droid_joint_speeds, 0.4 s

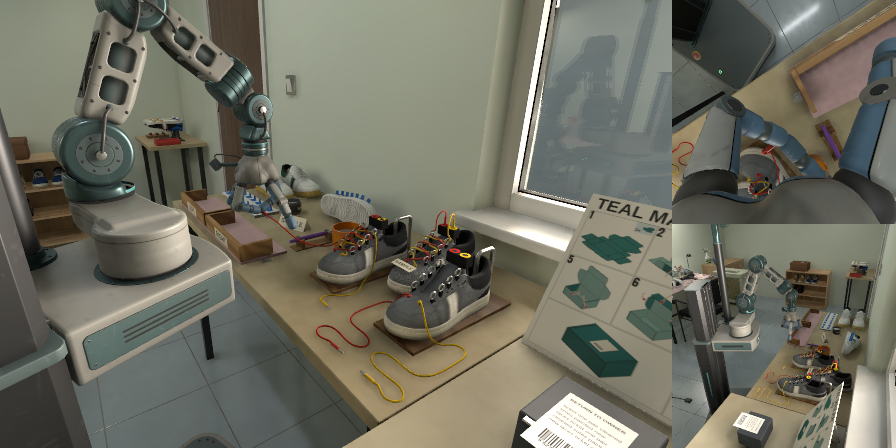R joints -83 97 15 122 -1 43 -7, 396 88 134, 0 1 -100, 99 -12 0, 0, tips 0 -7 127, 125 0 137, 0 7 128, -121 0 140. Torso joints 586. Base. Camera -229 -583 456, 77 54 -35, 58 -82 0

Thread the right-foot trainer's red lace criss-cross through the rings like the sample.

[0.20, 0.43, 0.21, 0.31, 0.01, -0.53, -0.46, 1.00, 0.000, 0.000, 0.000, 0.000, 0.000, 0.000, 0.000, 0.000, 0.000, 0.000, 0.000, 0.000, 0.000, 0.000, 0.000, 0.000]
